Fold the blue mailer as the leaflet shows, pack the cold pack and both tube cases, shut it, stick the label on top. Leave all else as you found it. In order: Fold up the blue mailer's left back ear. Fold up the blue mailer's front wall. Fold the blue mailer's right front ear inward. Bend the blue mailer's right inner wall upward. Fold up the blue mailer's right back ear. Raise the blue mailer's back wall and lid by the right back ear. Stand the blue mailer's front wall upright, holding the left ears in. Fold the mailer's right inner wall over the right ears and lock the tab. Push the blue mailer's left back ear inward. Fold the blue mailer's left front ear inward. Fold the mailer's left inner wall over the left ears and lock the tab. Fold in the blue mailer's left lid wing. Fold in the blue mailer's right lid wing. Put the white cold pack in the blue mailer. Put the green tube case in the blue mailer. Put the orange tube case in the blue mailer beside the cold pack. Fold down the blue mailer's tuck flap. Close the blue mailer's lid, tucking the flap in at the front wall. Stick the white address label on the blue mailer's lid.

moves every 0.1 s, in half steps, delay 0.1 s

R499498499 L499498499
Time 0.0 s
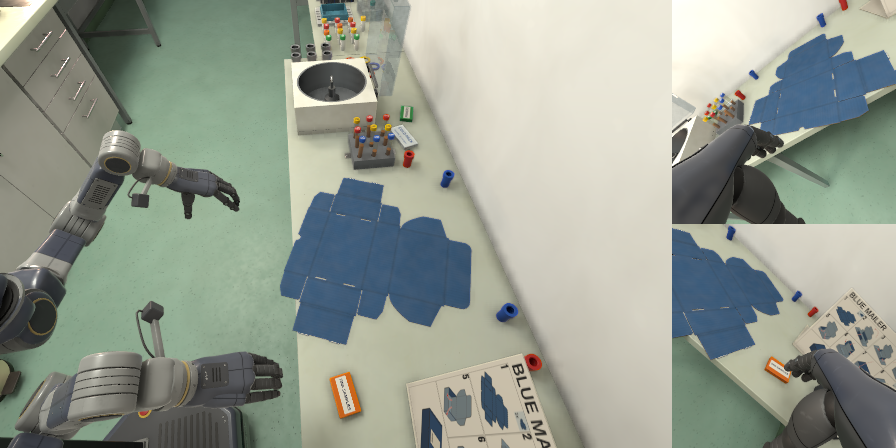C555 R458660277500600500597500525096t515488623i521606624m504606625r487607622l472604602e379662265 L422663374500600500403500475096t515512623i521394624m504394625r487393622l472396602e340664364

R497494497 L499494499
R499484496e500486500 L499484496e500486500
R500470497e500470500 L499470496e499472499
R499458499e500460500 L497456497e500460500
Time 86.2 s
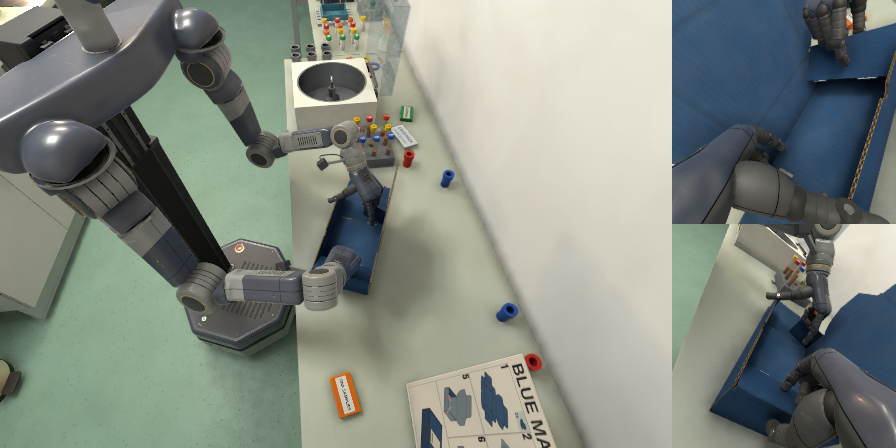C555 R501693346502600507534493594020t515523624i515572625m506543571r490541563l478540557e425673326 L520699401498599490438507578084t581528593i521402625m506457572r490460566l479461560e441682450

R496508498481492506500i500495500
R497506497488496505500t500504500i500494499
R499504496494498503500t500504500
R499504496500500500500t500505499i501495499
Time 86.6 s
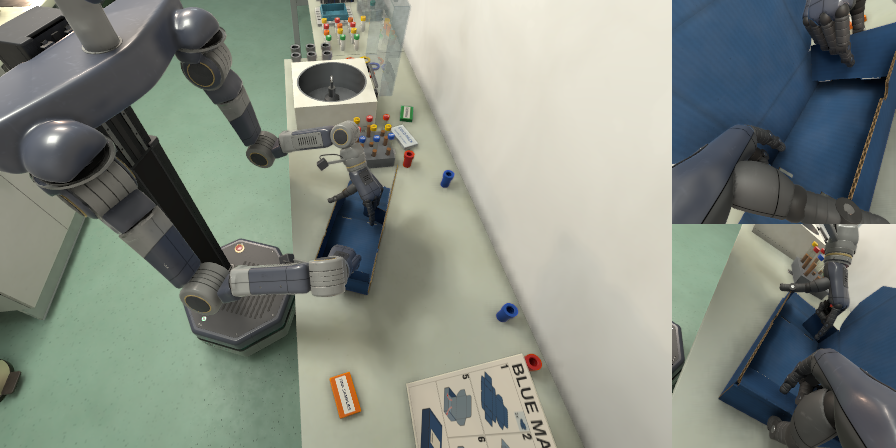C555 R501694345499600497531503595016t515526624i515569625m506543571r490541563l478540557e427672325 L520699401498599490438507578084t581528593i521402625m506457572r490460566l479461560e441682450

R499504496506500497500
R497504494513500496500i501494499
R496504493514500495500t500503500
R497504494510500496500t500502500
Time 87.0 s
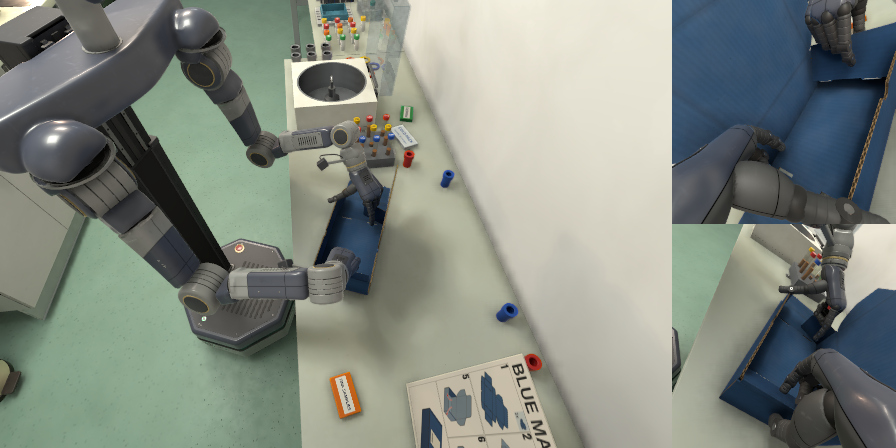C555 R500695345502600505530495595013t515529623i515570625m506543571r490541563l478540557e425673325 L520699401498599490438507578084t581528593i521402625m506457572r490460566l479461560e441682450

R497502497
hold
Ri500493499
hold
Rt500502500i501493499
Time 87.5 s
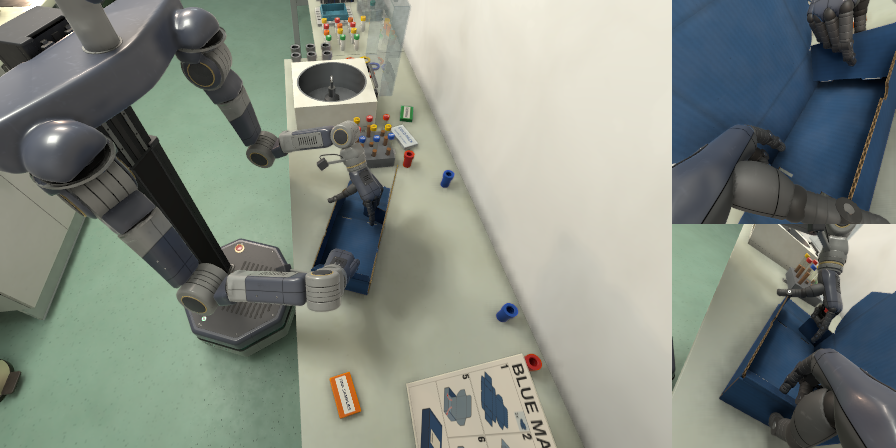C555 R500695345502600507530493595012t515529623i515569625m506543571r490541563l478540557e425673325 L520699401498599490438507578084t581528593i521402625m506457572r490460566l479461560e441682450

hold
hold
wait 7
R500514497 L494518500
R499528496 L493518501
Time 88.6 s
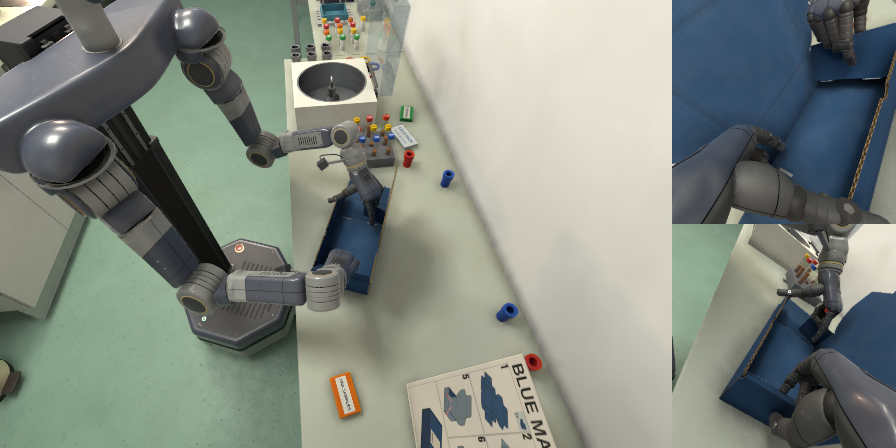C555 R500695345502600507530493595012t514530623i515569625m506543571r490541563l478540557e425673325 L520699401498599490438507578084t581528593i521402625m506457572r490460566l479461560e441682450

R497538494
R496544490t501504499i500495499m500499503
R495542488t501507499i500494499m500498504 Lt493500506
R495540488t501509498i500493499r500500501l501500499 Lt491501507
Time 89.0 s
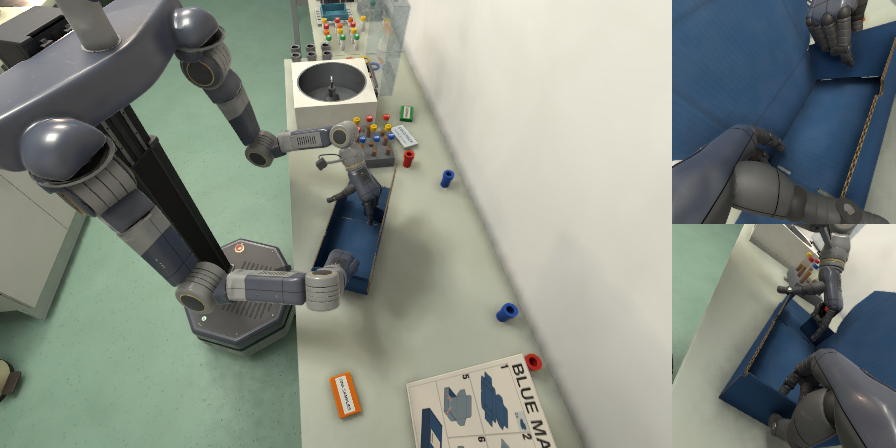C555 R501697345504600506529493595012t514528624i516565624m506546564r490541561l478540557e424673326 L519700401498599489438507579084t581528593i521402625m506456573r490460566l479461560e440682450

Rt502510498i501492499r500500501 Lt490501508
Rt501512497i501491498m500498505r500500501
Lt493500506
Rt501514497i501489497r499500500l500500499
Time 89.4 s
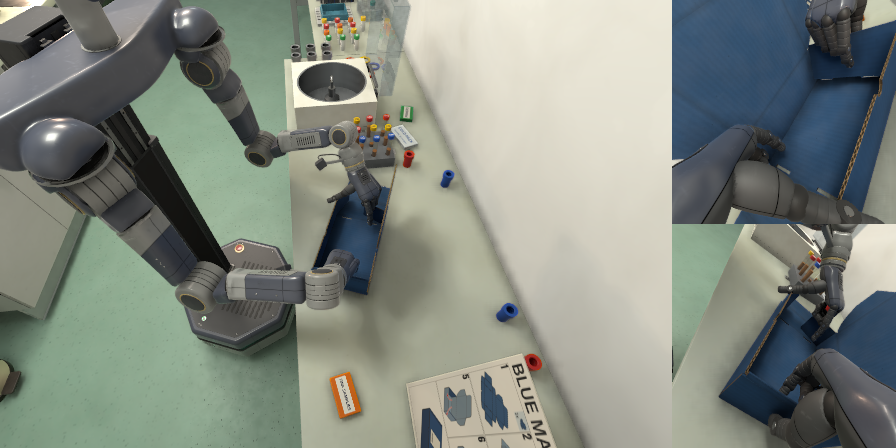C555 R501697345504600505529494595012t515528624i516563624m506546564r490541561l479540556e425673326 L519700401498599489438507578083t578527597i521402625m506456573r490460566l479461560e440682450

Rt502515496m500497504
Rt500503499i500500501m500501501l501500500
Rt497482499i500501500r501500500
Rt497479499
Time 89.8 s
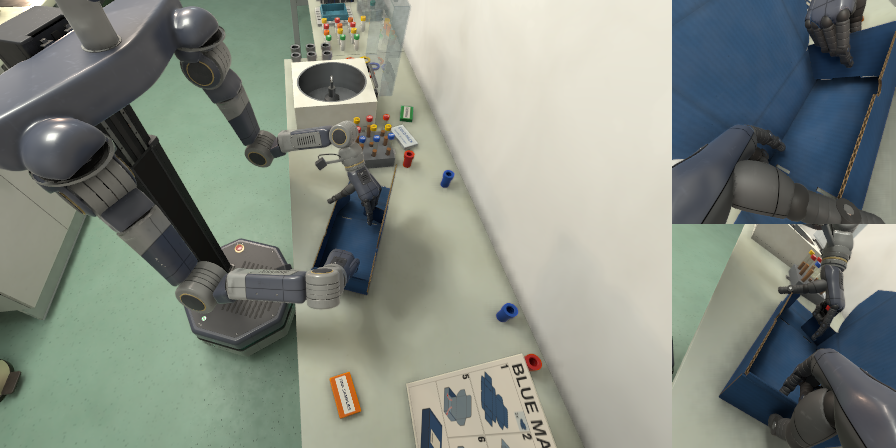C555 R501698346504600505529494596014t514527624i515564625m506548563r489542560l479540555e425673326 L519700402498599489439507579082t578525598i521402625m506456573r490460566l479461560e440682450

Rt498481499i500498499m500499502
Rt499493500r500500502
Rt500503501 Lt497500502
Rt501511501
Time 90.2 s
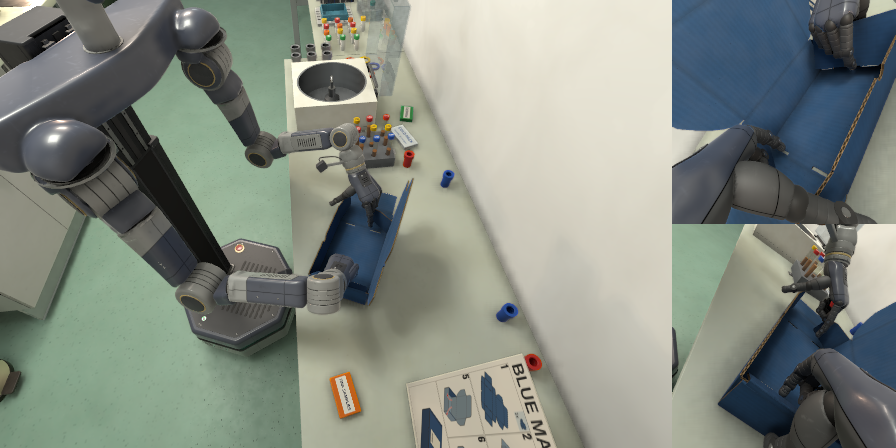C555 R500703343502600506530494595033t512507623i515565624m506547564r491542560l479540556e423674326 L520702400498599490439507579081t572525603i521402625m506456573r490460566l479461560e439682450

Rt502518500
Rt503523499
Rt504525497
Rt504523496
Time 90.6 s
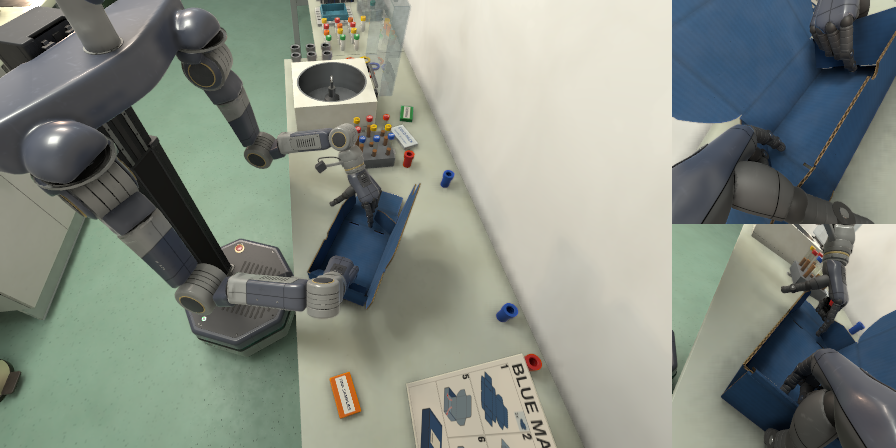C555 R500702344502600506530494595026t514517625i515568625m506547565r490542561l479540556e423674326 L519701401499599490439508579081t572525603i521402625m506456573r490460566l479461560e438682450

Rt502518496
hold
Li499501500
hold
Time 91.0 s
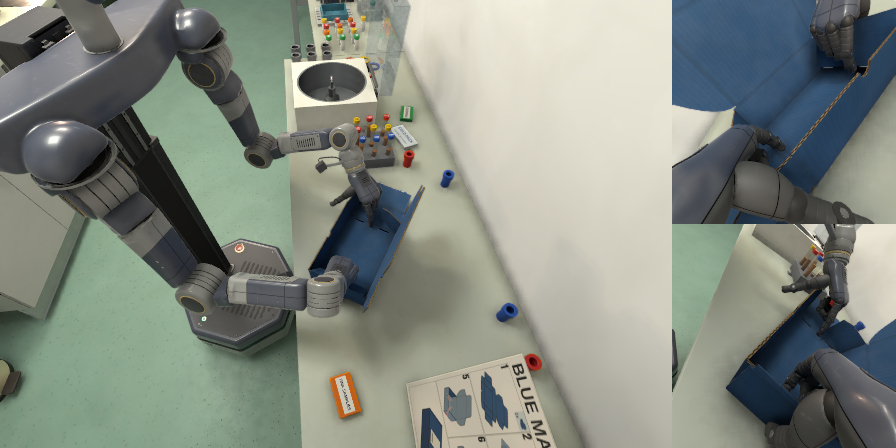C555 R500702344502600505530494595024t515519624i515568625m506548565r490542561l479540556e423674326 L519701401499599490439508579081t572525603i520401625m506456573r490460566l479461560e438682450

Li499501501
R496498501 Li500501501
Li501502501
Li502502500
Li502501500
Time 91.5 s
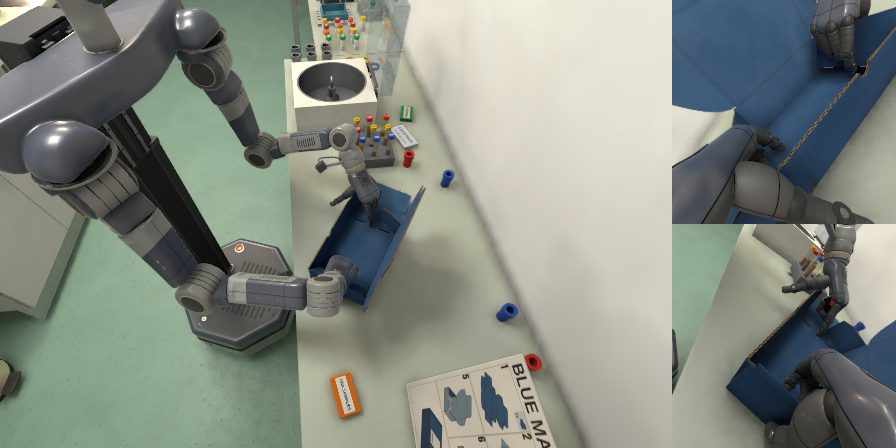C555 R500702344502600505530494595025t515519624i515569625m506548565r490542561l479540556e423674326 L519701401499599490439508579081t572525603i521402626m506456573r490460566l479461560e438682450

Li502499499
R498500504 Li501498499
R501500510 Li499498498
R501502513 Li497498499
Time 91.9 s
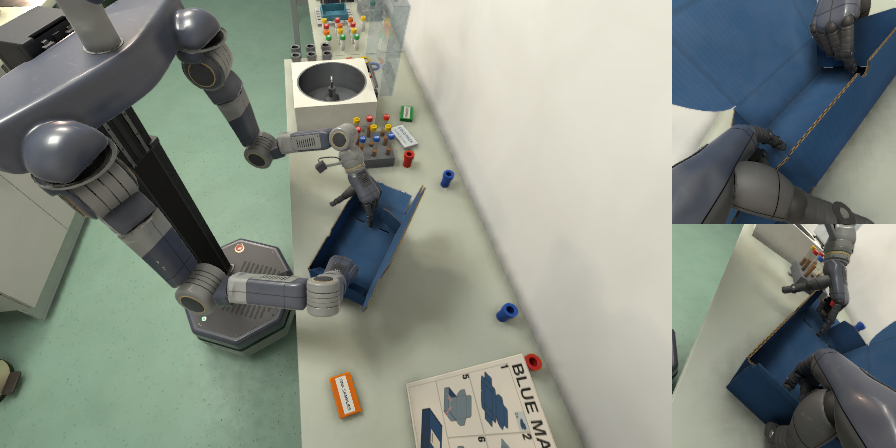C555 R500702344502600506530494595024t515519624i515569625m506548564r490542561l479540556e423674326 L519701401499599490439508579082t572525603i522401625m506456573r490460566l479461560e438682450

Li496500500
Li497504502
Li499506502
Li501506502
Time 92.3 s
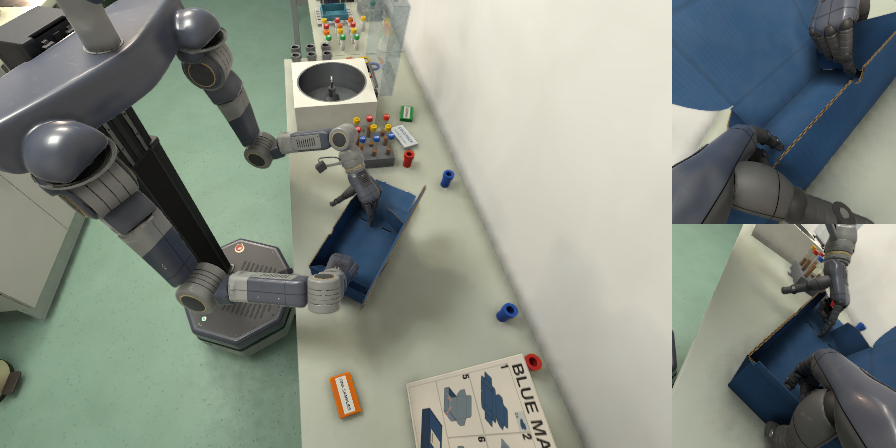C555 R500703345502600506530494595024t515519624i515569625m506548564r490542561l479540556e423674327 L519701401499599490439508579081t572525603i519402626m506456573r490460566l479461560e438682450

Li503505502
L499498501i505502501
L498478504i505499500
L498448507i504495498
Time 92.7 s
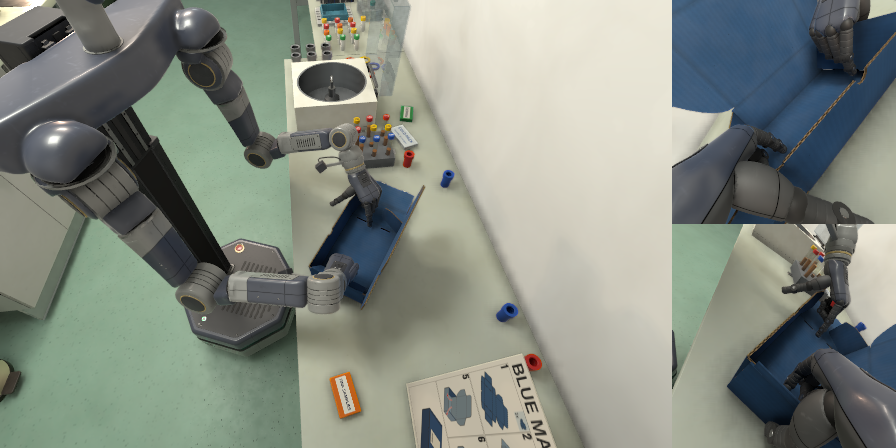C555 R500703345502600505530494595024t515520624i515569625m506548564r490542561l479540556e423675327 L519700401499599490439508579079t572525603i524405627m506456573r490460566l479461560e439682450

R499498501 L498428510i500495498e535488506
L495422510i497497499
L494420508i496500500
L494420508
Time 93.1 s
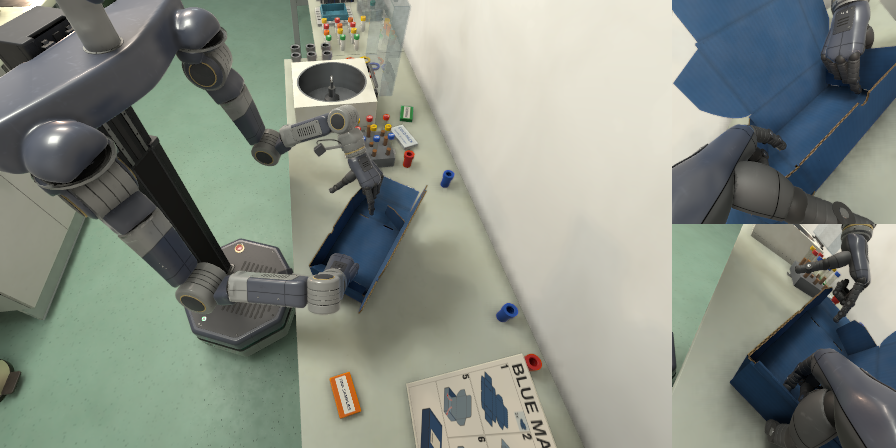C555 R500702345502600506530494595022t516521624i515569625m506548564r490542561l479540556e423674327 L519683403499599490439508579082t572525603i522401625m506456573r490460566l479461560e447679451

L496446504
L497480503
hold
hold
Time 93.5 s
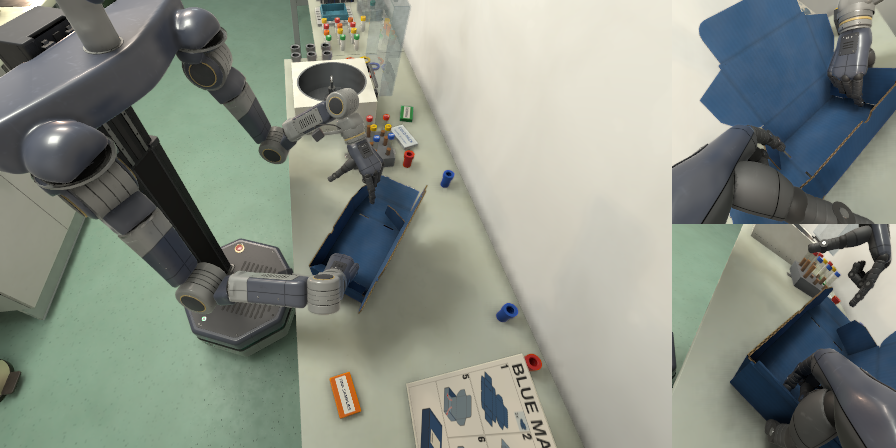C555 R500702345502600506530494595022t516521624i515569625m506548564r490542561l479540556e423674327 L518676404499599490439508579081t572525603i521401625m506456573r490460566l479461560e451678451

R497500503500496500500 L495500488503512497500t491499506i495500500m500500502
R494500505499492501500 L490502477505524493500t457489519i494500500
R493500507497490500500 L487502474505526490500t445483520m500500501
R493500507497490500500 L487502477506526489500
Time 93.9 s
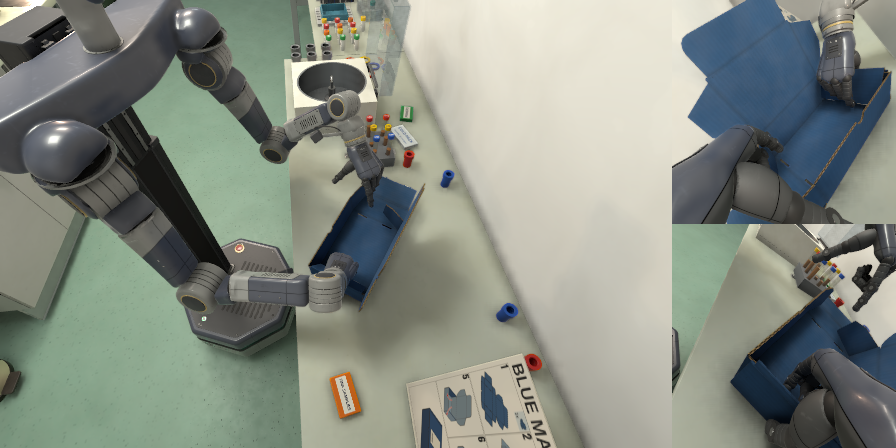C555 R500703346501600504526495596022t516521624i515569625m506548564r490542561l479540556e424674327 L517677400502600493450507586073t535517621i516401625m506457574r490460566l479461560e452677450

R494498508497490500500 L487502477506528489500
R494498508499490501500 L487502477505528490500t495496501
R494500508499490501500 L487502477505526490500i500503500
R494500505497490500500 L487504477505526490500t500492502i500510502m500500498r500500498l500499498
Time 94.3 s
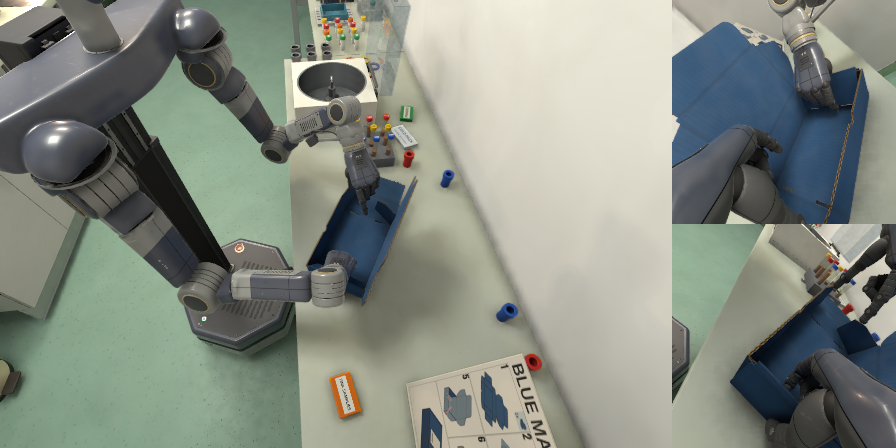C555 R499703348500600502519498598021t516522624i515569625m506548564r490542561l479540556e425673326 L515677394509600496470506595063t515507624i515402625m506457574r490460566l479461560e453676450

R494500505497490500500 L487502477505526490500t500498500i500502500m500499500r500500499l500499500
R494498508497492500500 L487502477506528492500t500492501i500507501m500500499r500500498l500500499
R494498508499492499500 L487502477506528492500t500487502i501512501m500500497r500500497l500500497
R493500507500490500500 L487502477505526490500t500502499i500494499m500500501r500500501l500500501
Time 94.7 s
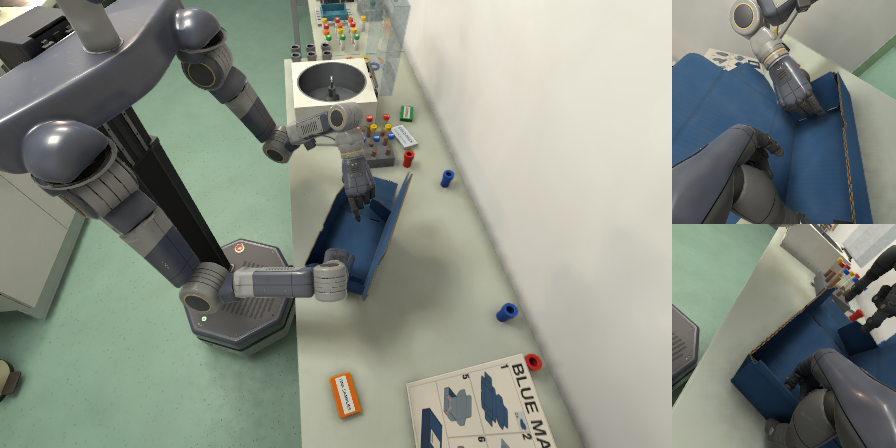C555 R498703349501600500512500599021t516522624i515569625m506548564r490542561l479540556e425673326 L513678389515599498491503600050t515499626i515412627m506456573r490460564l479461558e456675449

R493500507499490501500 L487502477505526490500
R493498507497492500500 L488502478505524490500r500500502l500500502
L491502487503516495500r500500501
R497500503500498500500 L495500497
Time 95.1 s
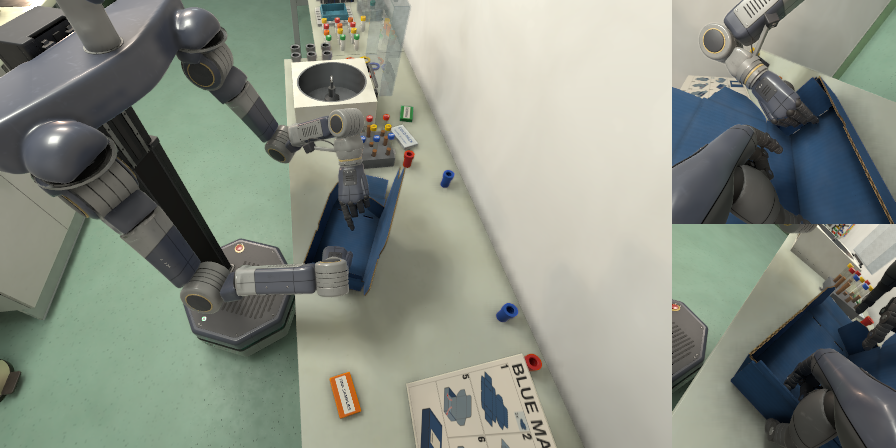C555 R497703350501600498506502600021t516522624i515569625m506548564r490542561l479540556e426673326 L511679385521598499507500600060t516504625i515402625m506456574r490460566l479461560e457674448

R499500501
hold
hold
hold
B500496503
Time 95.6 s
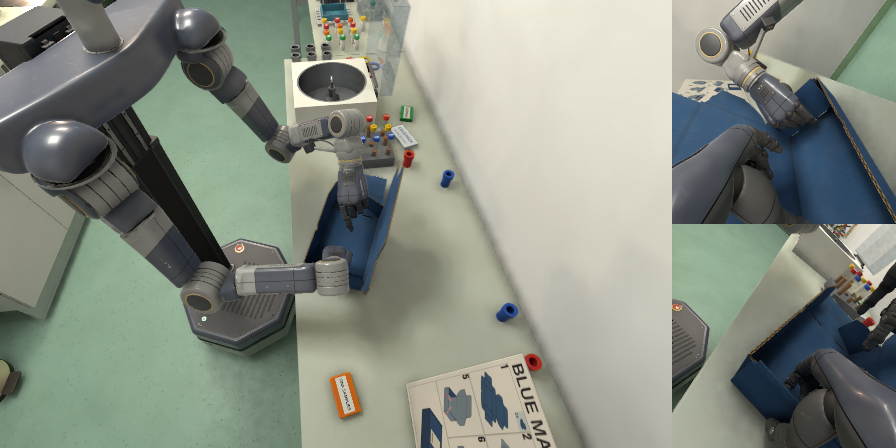C555 R497703350500600498506502600021t516522624i515569625m506548564r490542561l479540556e426673326 L511679385521598498508500600061t515504624i515401625m506456574r490460566l478461560e458674448

B501486511
B503471522
B504457531
B505448538
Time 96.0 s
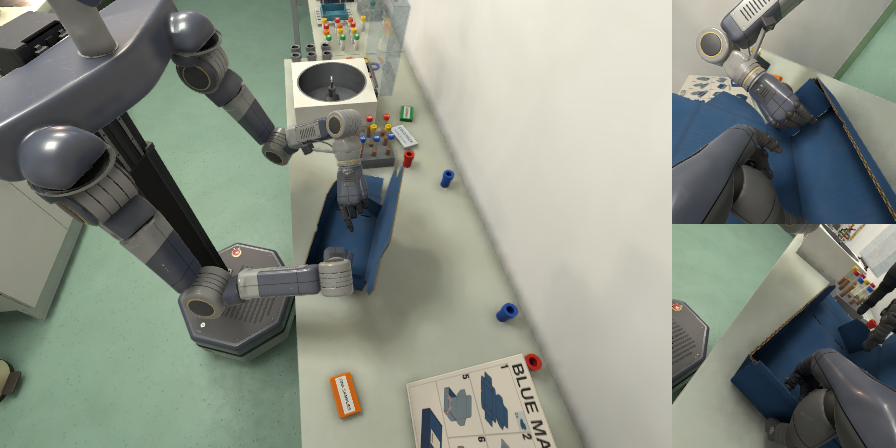C555 R498703348500600497501503600021t516522624i515568625m506548564r490542561l479540556e428673322 L510679383521598499503501600061t515504624i515401625m506456574r490460566l478461560e455674444

B506444542
B506444542
B506449539
B505458533
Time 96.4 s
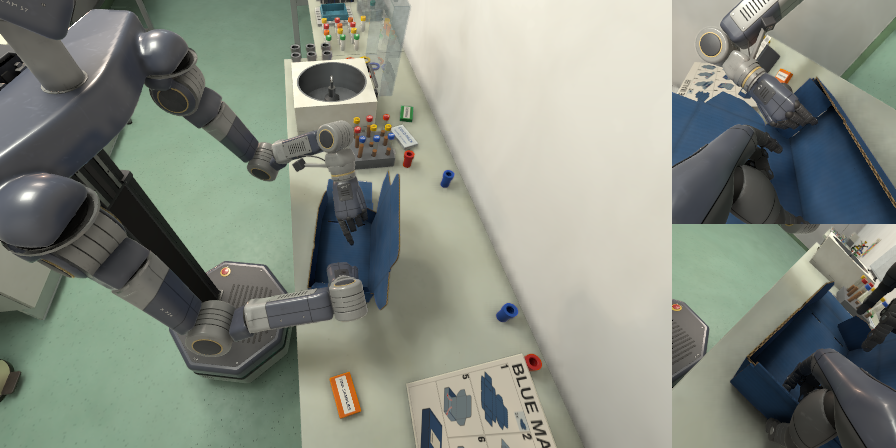C555 R501703335501600498487502599020t516523624i515568625m506548564r490542561l479540556e437673300 L509679372521598503489500599061t515504624i515401625m506456574r490460566l478461560e445674425

B503470523
B501485511
hold
hold
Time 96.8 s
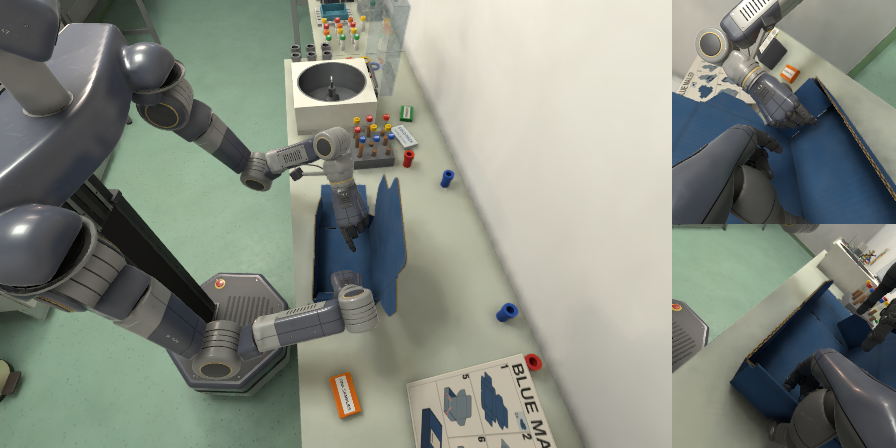C555 R503703332501600498483502598020t515523624i515568625m506548564r490542561l479540556e440673294 L509679369520598503485500599061t515504624i515401625m506456574r490460566l478461560e442674419

hold
hold
hold
hold
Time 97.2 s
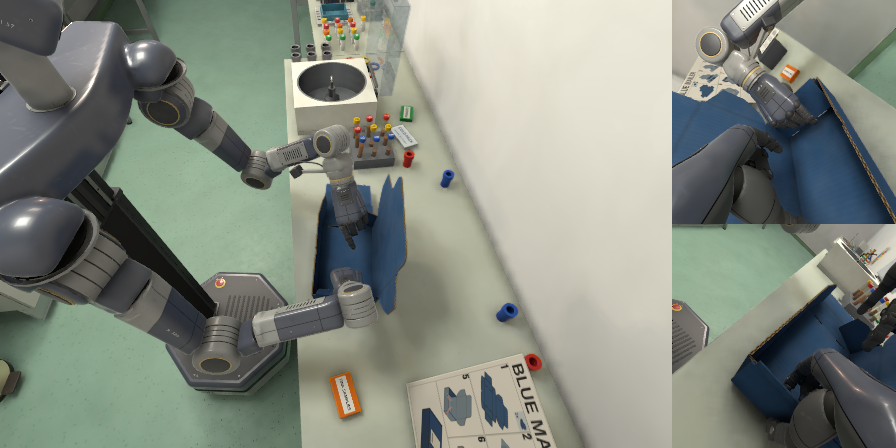C555 R503703333501600498483502598020t516523624i515568625m506548564r490542561l479540556e440673294 L509679370520598503485500599061t515504624i515401625m506456574r490460566l478461560e443674419

hold
R499498501
hold
hold
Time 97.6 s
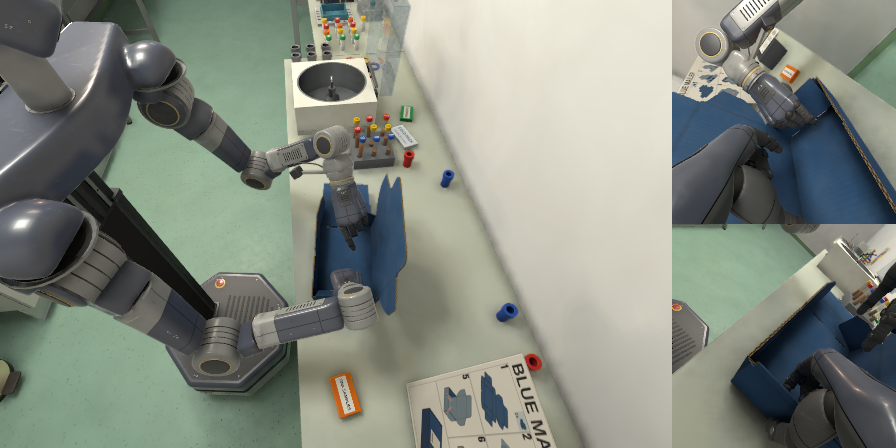C555 R503703333501600498483502598020t516523624i515568625m506548564r490542561l479540556e440673294 L509679370520598503485500599061t515504624i515401625m506456574r490460566l478461560e443674419

hold
hold
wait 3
Rt498496500i500497499 L499518496500508500500
Rt499500500i500499500m500500501 L500538492500518500500
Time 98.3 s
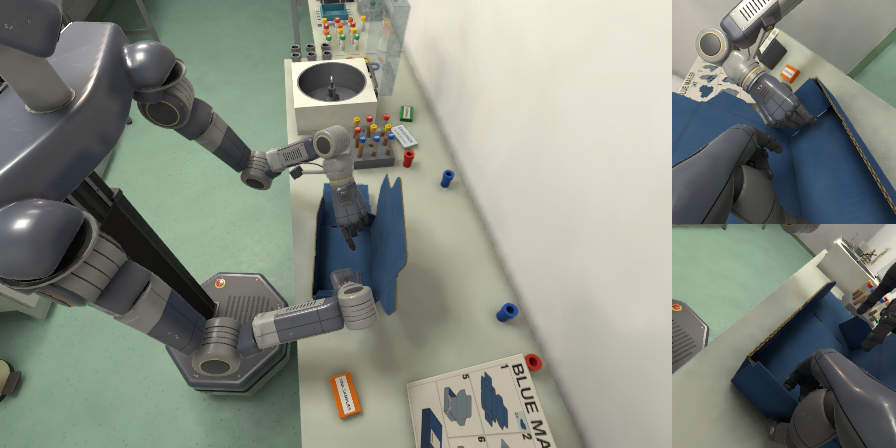C555 R503703333501600498483502598020t516523624i515568625m506548564r490542561l479540556e440673294 L509679370521598503486500599061t515504624i515401625m506456574r490460566l478461560e443674419

Rt500499500i500502500 L500546492500518500500
Rt501502499i500503500 L502544493500512500500
Rt501501500i500504500 L499540496500508500500
Rt500499500i500507500m500498502r500500501l500500501 L497540497
